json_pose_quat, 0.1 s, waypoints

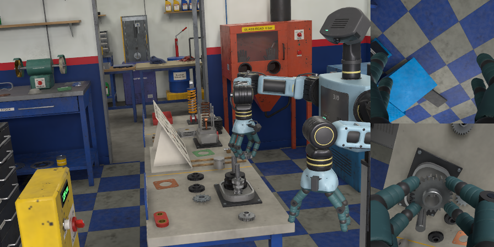R 417 -90 994, 0 1 -100, 94 34 1, 29, tips 19 -22 131, 19 23 131, -19 23 131, -19 -23 131. L 413 491 1001, 0 0 -100, -77 64 0, 110, tips 19 63 131, 19 -63 131, -19 -63 131, -19 63 131. Base. Camera 890 1454 1517, -16 -96 -24, -98 18 -7
{"right": {"position": [0.417, -0.090, 0.994], "rotation": [0.001, -0.575, -0.818, -0.004], "gripper": 0.029, "thumb": [0.019, -0.022, 0.131], "index": [0.019, 0.023, 0.131], "middle": [-0.019, 0.023, 0.131], "ring": [-0.019, -0.023, 0.131]}, "left": {"position": [0.413, 0.491, 1.001], "rotation": [0.002, 0.422, -0.907, 0.002], "gripper": 0.110, "thumb": [0.019, 0.063, 0.131], "index": [0.019, -0.063, 0.131], "middle": [-0.019, -0.063, 0.131], "ring": [-0.019, 0.063, 0.131]}, "base": [0.000, 0.000, 0.000]}

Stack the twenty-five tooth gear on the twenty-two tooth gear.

{"right": {"position": [0.435, -0.140, 0.980], "rotation": [-0.002, -0.615, -0.788, 0.000], "gripper": 0.015, "thumb": [0.018, -0.010, 0.127], "index": [0.019, 0.004, 0.124], "middle": [-0.019, 0.004, 0.124], "ring": [-0.019, -0.005, 0.124]}, "left": {"position": [0.413, 0.490, 1.001], "rotation": [0.001, 0.419, -0.908, 0.001], "gripper": 0.111, "thumb": [0.019, 0.063, 0.132], "index": [0.019, -0.064, 0.131], "middle": [-0.019, -0.064, 0.131], "ring": [-0.019, 0.064, 0.131]}, "base": [0.000, -0.001, 0.000]}
